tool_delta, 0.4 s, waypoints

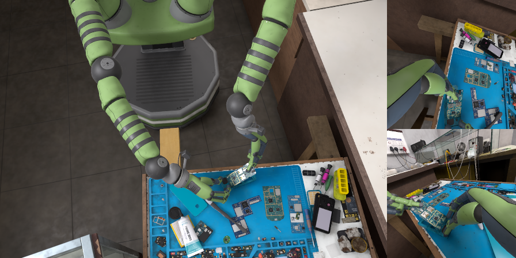R 59 1129 310, 66 69 30, 51 -11 -85, 26, tips 15 21 147, 23 62 144, 6 62 144. L 152 1081 352, -19 69 -70, -74 -56 -37, 0, tips 16 -33 147, 15 -44 144, 7 -35 78. Camera 1153, -3 91 42, 100 4 0

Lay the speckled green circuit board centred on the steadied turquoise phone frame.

R498500502500500500505t499497500i500500500m499503502 L492507511497498501500t500473495i505527483m500500497
